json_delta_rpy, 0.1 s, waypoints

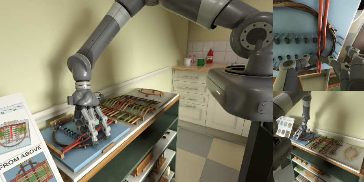R 621 66 57, -9 29 -95, -90 37 20, 1, tips 0 -14 158, 30 95 176, 0 11 160, -30 94 176. Base. Camera 309 518 390, 20 -93 -31, -98 -20 -4

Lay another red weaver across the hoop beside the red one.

{"arm": {"position": {"x": 0.2, "y": 0.9, "z": 0.3}, "rotation": {"roll": -0.2, "pitch": 0.0, "yaw": 0.3}, "grip": 0.03, "thumb": {"thumb_x": 0.0, "thumb_y": -2.5, "thumb_z": 0.0}, "index": {"index_x": 0.0, "index_y": 0.7, "index_z": -0.3}, "middle": {"middle_x": 0.0, "middle_y": 2.5, "middle_z": 0.0}, "ring": {"ring_x": 0.0, "ring_y": 0.6, "ring_z": -1.0}}}
